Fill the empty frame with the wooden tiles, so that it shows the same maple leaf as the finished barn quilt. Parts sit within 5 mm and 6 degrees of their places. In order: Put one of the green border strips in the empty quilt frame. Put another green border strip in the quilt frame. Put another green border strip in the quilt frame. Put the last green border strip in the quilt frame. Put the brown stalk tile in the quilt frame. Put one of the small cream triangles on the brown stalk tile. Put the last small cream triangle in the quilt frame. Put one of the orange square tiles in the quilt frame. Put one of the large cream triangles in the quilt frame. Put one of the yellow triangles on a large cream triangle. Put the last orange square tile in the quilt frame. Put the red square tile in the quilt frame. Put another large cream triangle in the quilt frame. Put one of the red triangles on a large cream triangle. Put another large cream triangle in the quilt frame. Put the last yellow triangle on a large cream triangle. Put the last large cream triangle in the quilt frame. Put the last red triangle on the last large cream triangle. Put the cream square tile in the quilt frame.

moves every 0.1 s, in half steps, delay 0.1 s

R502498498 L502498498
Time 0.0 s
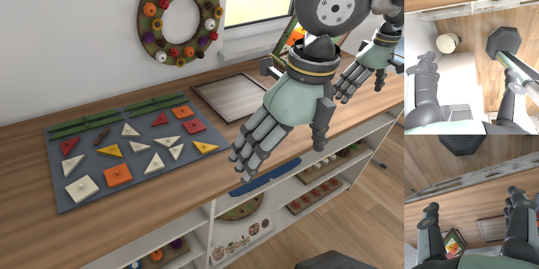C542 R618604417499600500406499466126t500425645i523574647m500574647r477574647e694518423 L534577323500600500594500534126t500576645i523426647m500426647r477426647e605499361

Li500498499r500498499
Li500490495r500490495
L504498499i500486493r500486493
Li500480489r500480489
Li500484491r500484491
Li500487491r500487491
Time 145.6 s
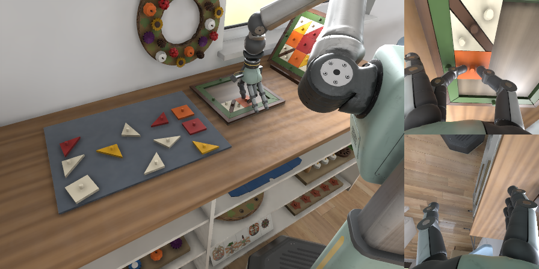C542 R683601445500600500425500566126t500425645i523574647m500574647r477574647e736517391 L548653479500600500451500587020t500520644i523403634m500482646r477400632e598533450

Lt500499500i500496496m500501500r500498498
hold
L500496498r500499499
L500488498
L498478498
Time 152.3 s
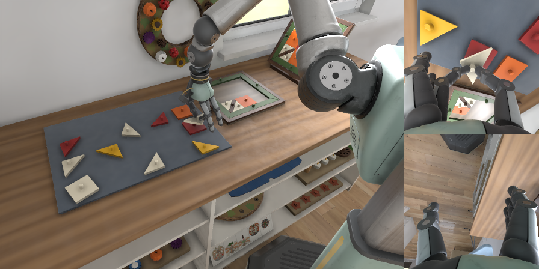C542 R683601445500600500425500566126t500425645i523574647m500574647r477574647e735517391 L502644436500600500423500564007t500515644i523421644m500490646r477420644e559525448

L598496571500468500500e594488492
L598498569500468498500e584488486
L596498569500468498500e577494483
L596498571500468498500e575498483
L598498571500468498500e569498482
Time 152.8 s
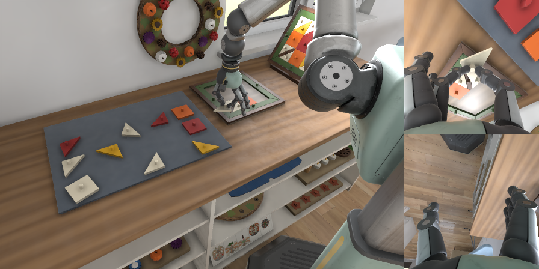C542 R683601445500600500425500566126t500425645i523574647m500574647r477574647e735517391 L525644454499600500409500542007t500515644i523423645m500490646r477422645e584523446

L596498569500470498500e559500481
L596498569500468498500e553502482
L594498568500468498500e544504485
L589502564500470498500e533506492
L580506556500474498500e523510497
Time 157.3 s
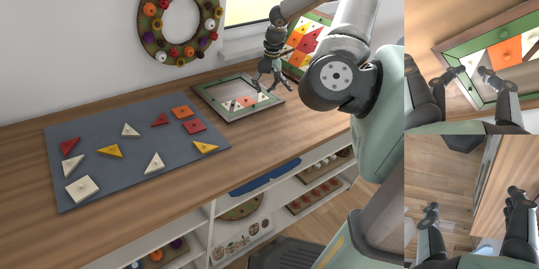C542 R683601445500600500425500566126t500425645i523574647m500574647r477574647e736517391 L566646484500600501400500492022t500521645i523398629m500481646r477397629e604525441

L428490412498484500500
L420496403498482500500e464480497
L416500401500482500500e453482504
L414500398500482502500e447484507
L416498399500482502500
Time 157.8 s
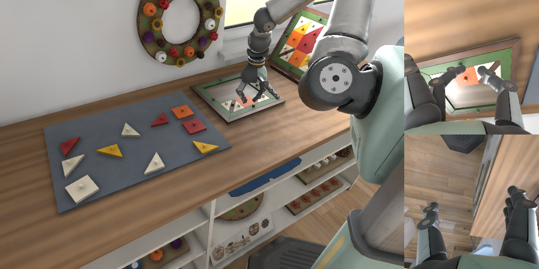C542 R683600444500600500425500567126t500425645i523574647m500574647r477574647e735517391 L546644460500600501403501476022t500521645i523398629m500481646r477398629e596519438

L416498399498482502500
L416500399498482500500
L416500399500480500500e407492504
L414502400500480502500e400494497
L416502403500482502500e398500495
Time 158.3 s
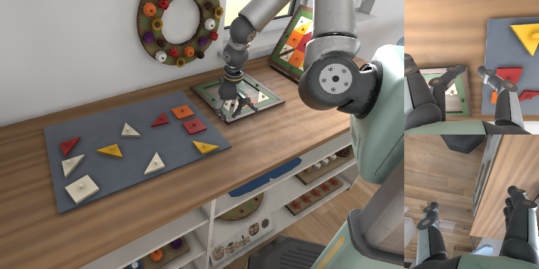C542 R683601445500600500425500566126t500425645i523574647m500574647r477574647e736517391 L524644432501600501409501460022t500521645i523398629m500481646r477398629e575516440

L421504405498484502500e400506493
L434506415498484502500
L448508433500488502500
L464508451500492502500
L479506471
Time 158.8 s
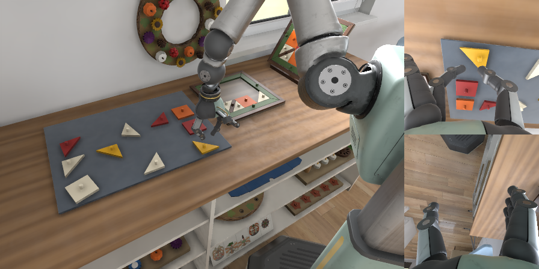C542 R683600444500600500425500567126t500425645i523574647m500574647r477574647e735517391 L506646410500600501415500448022t500521645i523398629m500481646r477398629e549517437

L492504487500498500500
hold
hold
hold
hold
hold
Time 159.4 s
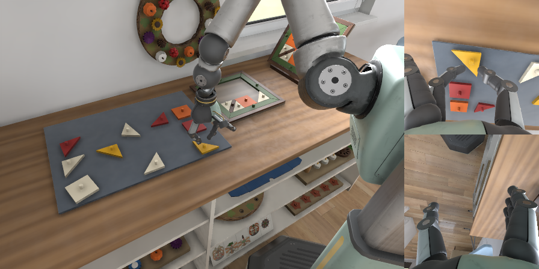C542 R683600445500600500425500566126t500425645i523574647m500574647r477574647e735517391 L504647408500600500416500446022t500521645i523398629m500481646r477398629e544518436

hold
hold
hold
L502498498
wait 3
L503508494
L503516494
L503522494
L502522496
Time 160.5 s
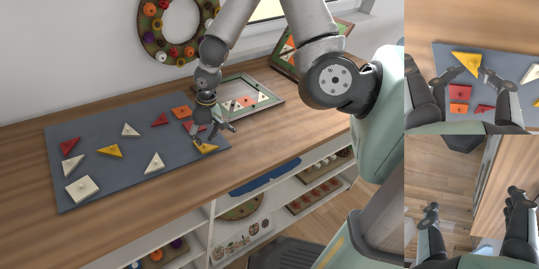C542 R683600444500600500425500566126t500425645i523574647m500574647r477574647e735517391 L505649408500600500416500446022t500521645i523398629m500481646r477398629e542519437

L502518498
L500510498t500499500m500501500
L500506498t500496500m500504500
hold
Lt500496500m500504500
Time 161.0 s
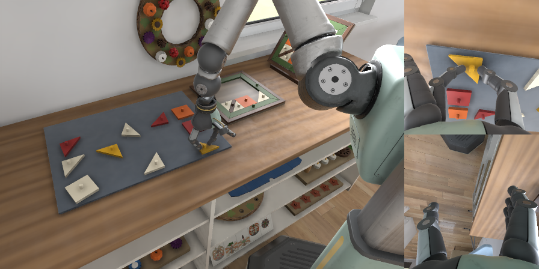C542 R683600445500600500425500566126t500425645i523574647m500574647r477574647e735517391 L505654407500600500416500446020t500520645i523398629m500482646r477398629e539522438

Lt500501500m500504500
Lm500504500
Lt500502500m500504500
Lm500505500
Lm500505500
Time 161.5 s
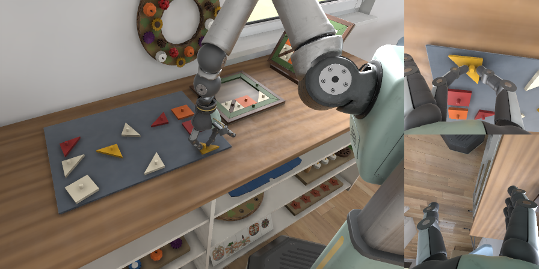C542 R683600445500600500425500567126t500425645i523574647m500574647r477574647e735517391 L505654407500600500416500446014t500519645i523398629m500488646r477398629e539522438

Lm500501500
Lt500496499i500501501m500505498r500501501
Lt500492498i500504503m500509496r500504503
Lt500491497i500507506m500512494r500507506
Lt500494498i500507506m500508496
L502490498t500493498i500506505m500509496r500506505
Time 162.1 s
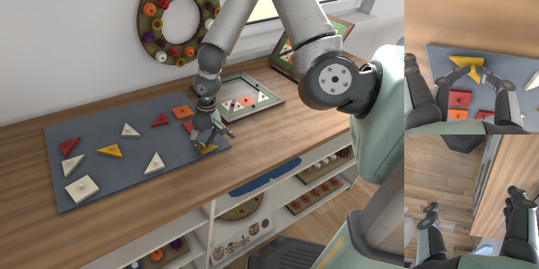C542 R683600445500600500425500566126t500425645i523574647m500574647r477574647e735517391 L505654407500600500416500446007t500517644i523402633m500492646r477402633e539522438

L502478498t500496499i500506505m500505498r500506505
L507464505500504500500t500497499i500503502m500504499r500504503e537474493
L514458516500510500500i500501500r500501501e555470495
L531464542500524500500i500499499r500499499e574476505
L550478569500538500500i500501500e589484515
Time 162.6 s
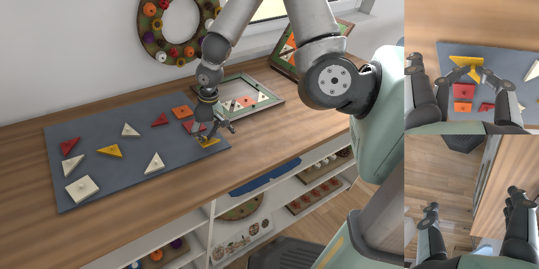C542 R683600444500600500425500567126t500425645i523574647m500574647r477574647e735517391 L507646410500600500413500451008t500517644i523408638m500491646r477407637e546518437

L562490586500550500500i500503502r500499499e600494521
L568496597500556500500e602502519
L570498602500558500500e599506513
L570498600502558500500i500502501m500506498
L572498600502558498500i500502501m500505498
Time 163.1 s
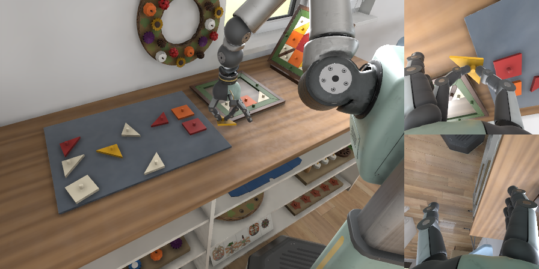C542 R683601445500600500425500566126t500425645i523574647m500574647r477574647e735517391 L523645436499600499400499498008t500517644i523411639m500491646r477409639e572517441

L570498600502556498500
L568498599502556498500e563514500
L570498600500556498500e554516501
L570498602502558500500e548520502
L568500599502556500500e540522505
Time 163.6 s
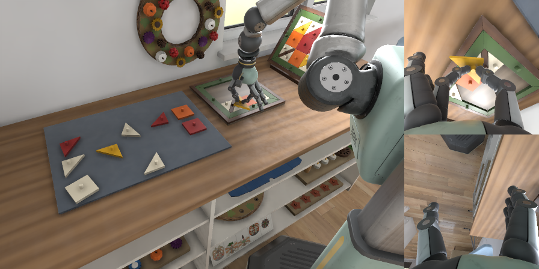C542 R683600444500600500425500566126t500425645i523574647m500574647r477574647e735517391 L542644464500600499413500550008t500517644i523412640m500491646r477409639e592521442

L563504591502552498500
L556506582502548498500
L544508564502538500500
L531508544502526500500
L517508524500514498500
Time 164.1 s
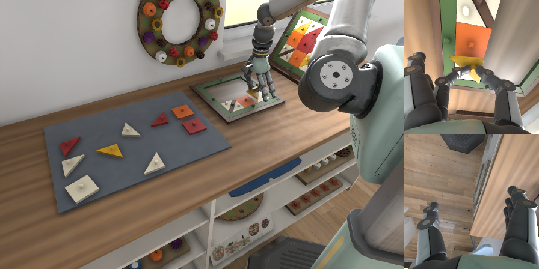C542 R683601445500600500425500566126t500425645i523574647m500574647r477574647e735517391 L556646487499600500442500582008t500517644i523412640m500491646r477409639e600527444

L507504511500506498500
hold
L500500498502500500500
hold
hold
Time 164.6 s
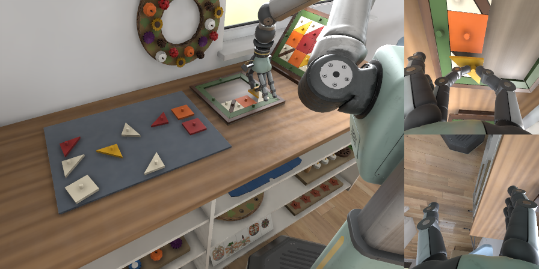C542 R683600444500600500425500566126t500425645i523574647m500574647r477574647e735517391 L558648489500600500446500584008t500517644i523412640m500491646r477409639e601529446

hold
L498498498
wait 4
L498506498500504500500
L498514498500506500500
L498518498
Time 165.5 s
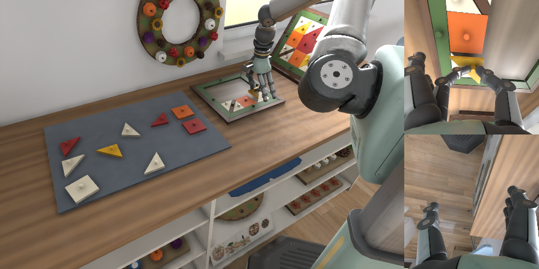C542 R683600444500600500425500566126t500425645i523574647m500574647r477574647e735517391 L558649489500600500448500585008t500517644i523412640m500491646r477409639e601530446

L500518498
L500514498
L500510498t500498499m500504498r500497498
L501508494t500499500m500501500r500499499
L501504492t500501500m500499500r500500501
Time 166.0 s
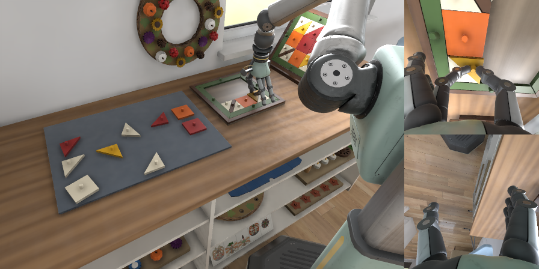C542 R683601444500600500425500566126t500425645i523574647m500574647r477574647e735517391 L558653489500600500448500586008t500517644i523412640m500491646r477409638e600532448

L501502494
Lt500501500m500499500
L500500498t500501500m500499500
Lt500504500m500497500
L500498498t500506500i500495497m500493500r500495496
L500494498t500507500i500490493m500492500r500494496
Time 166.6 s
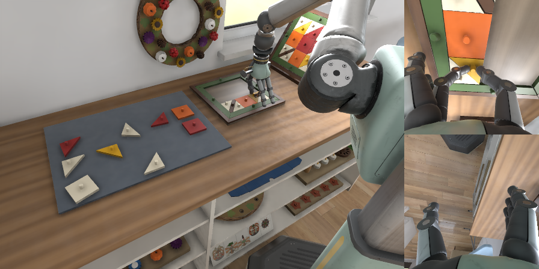C542 R683600444500600500425500566126t500425645i523574647m500574647r477574647e735517391 L558654489500600500448500586012t500519645i523412640m500489646r477411640e601533448

Li500488492r500489491
Lt500501500i500490493
Lt500498500i500494495
Lt500497500i500497497r500495496
Lt500497500i500498498r500496497
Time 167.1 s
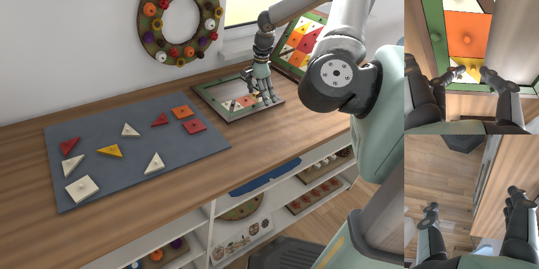C542 R683601444500600500425500566126t500425645i523574647m500574647r477574647e735517391 L558653489500600500448500586025t500524645i523399631m500481647r477405635e601533448

Li500497498r500497498
Lr500496497
L498498498i500496497r500496496
Li500498498r500496496
Lr500496496
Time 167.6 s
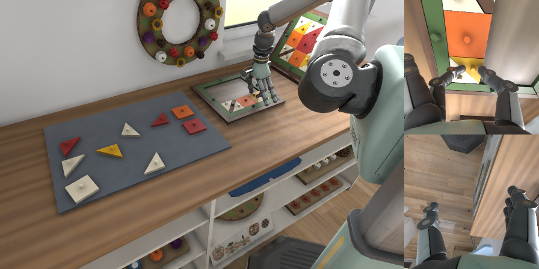C542 R683601444500600500425500566126t500425645i523574647m500574647r477574647e735517391 L558653489500600500448500586022t500521645i523398630m500481647r477401632e601533448

Lr500496496
Li500498498r500496496
L500492498i500497497
L500480498
L494464497500502500500
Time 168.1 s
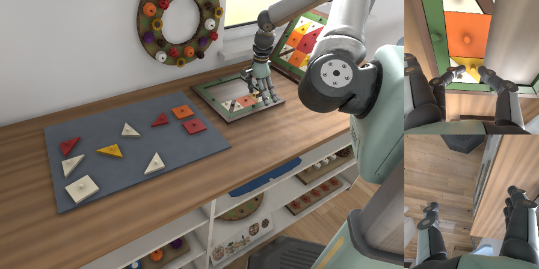C542 R683601445500600500425500566126t500425645i523574647m500574647r477574647e735517391 L558652489500600500448500586022t500521645i523400631m500481647r477402633e601532448

L485452494500506500500r500496496e490472485
L461454487500514500500
L426466479500526500500
L399482471500536500500
L381494467500544500500r500496496
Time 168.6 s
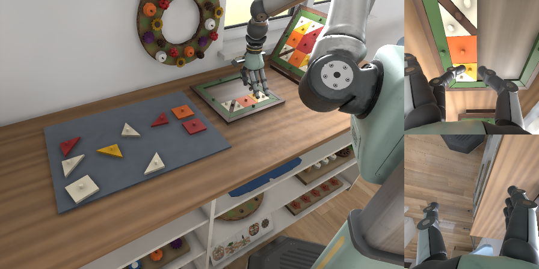C542 R683600444500600500425500566126t500425645i523574647m500574647r477574647e736517391 L547642485500600500461500592022t500521645i523400631m500481647r477402633e597527445

L377502466502544500500e426514531
L385506467502542500500e424518529
L403506470500536500500e432520524
L428508477500528502500r500496496e451520518
L454506484502518502500
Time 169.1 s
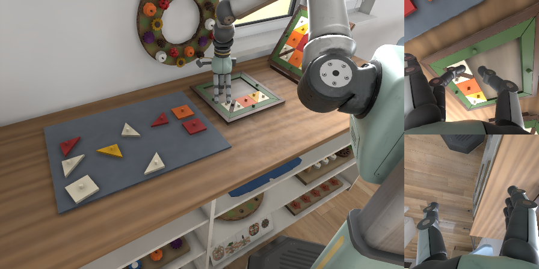C542 R683600444500600500425500566126t500425645i523574647m500574647r477574647e736517391 L518643477501600499497501600022t500521645i523400631m500481647r477402633e578530452

L477504493502510502500
L493502495
L499500496500500500500r500496496
hold
hold
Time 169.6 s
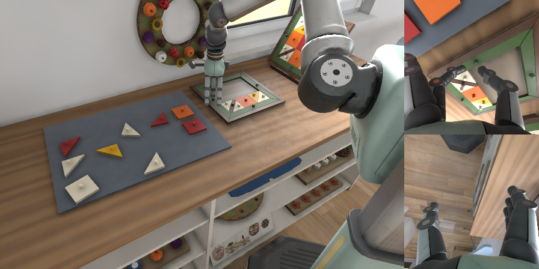C542 R683601445500600500425500567126t500425645i523574647m500574647r477574647e736517391 L513644475500600500504500600022t500521645i523400631m500481647r477403634e573533454

L502498498
hold
Lr500496497
L502498498
L504496499
Lr500496496
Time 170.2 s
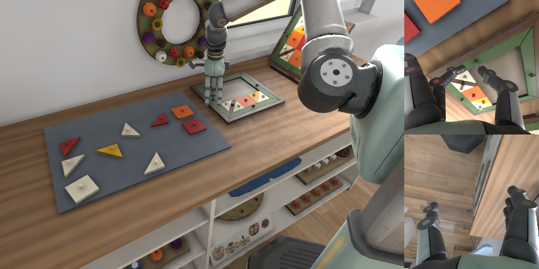C542 R683600445500600500425500566126t500425645i523574647m500574647r477574647e735517391 L513644475500600500504500600022t500521645i523400631m500481647r477401632e573533454

hold
Lr500496497
B499500500
B491504500
Lr500499499 B477510499
B465515499
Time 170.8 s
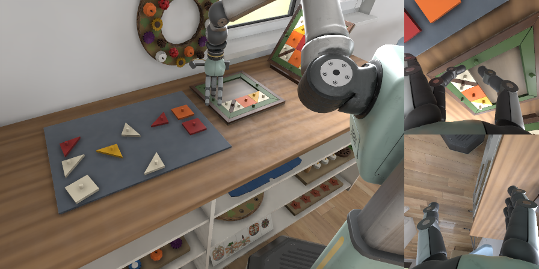C542 R683601444500600500425500566126t500425645i523574647m500574647r477574647e735517390 L513644475500600500504500600022t500521645i523400631m500481647r477398629e573532453

B461517499
B466515499
L500502502 B479509499
B492507500
B496515500
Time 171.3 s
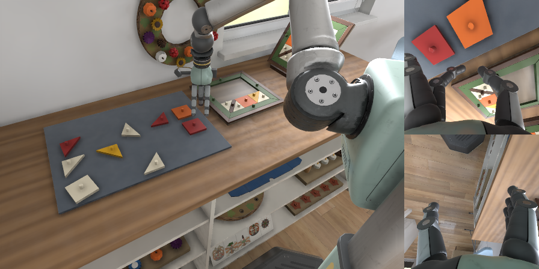C542 R670599426501600501425500567126t500425645i523574647m500574647r477574647e724517374 L500644458501600501504499600022t500521645i523400631m500481647r477398629e562532438

B491529499
B485539499
B484538500
B488529501
B494513500
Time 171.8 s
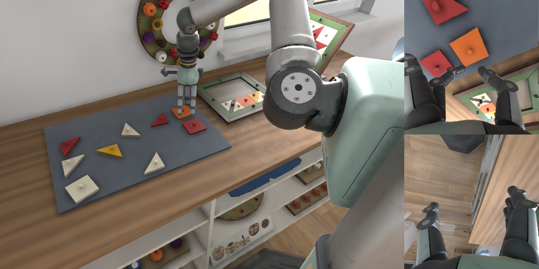C542 R655600426500600500426500567126t500425645i523574647m500574647r477574647e708517372 L485645458500600500504500600022t500521645i523400631m500481647r477398629e546532436

hold
hold
hold
hold
hold
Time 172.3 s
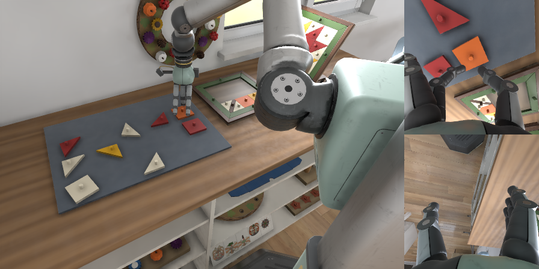C542 R655601426499600500426500567126t500425645i523574647m500574647r477574647e705517371 L485644458499600500505500600022t500521645i523400631m500481647r477398629e544532436

hold
hold
hold
hold
L502514500
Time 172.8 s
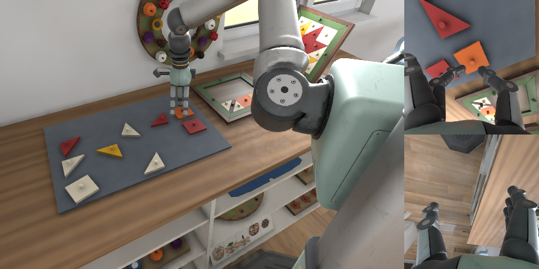C542 R652601426500600500426500567126t500425645i523574647m500574647r477574647e705517372 L483644458500600500505500600022t500521645i523400631m500481647r477398629e543533436

L500530502
L500536502
L502530500
L502520498
L502512496t500499500i500498498m500502500
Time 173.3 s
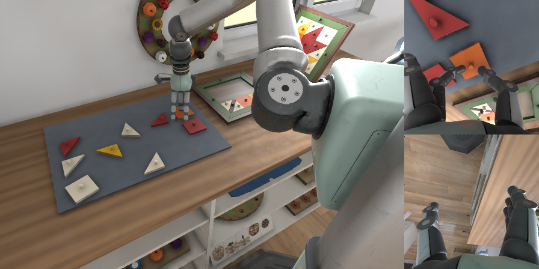C542 R652600426500600500426500567126t500425645i523574647m500574647r477574647e705517372 L483651458500600500505500600022t500521645i523400631m500481647r477398629e542537438

L502506496t500496500m500505500
L500502498
Lt500496500m500505500
Lt500496500i500497497m500505500
Lt500496500m500505500
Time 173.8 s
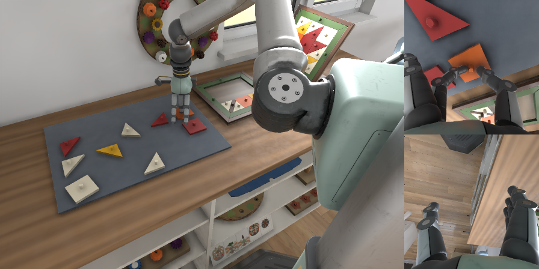C542 R652600426500600500426500567126t500425645i523574647m500574647r477574647e705517372 L483653458500600500505500600015t500518645i523401632m500485646r477398629e541538439

Lt500496500m500505500
Lt500496500m500499500
Lt500499500m500503499
Lt500497498i500498498m500508496r500503502
Lt500494497i500502501m500514494r500506505
Lt500493497i500505504m500514494r500506505
Li500506504r500506505
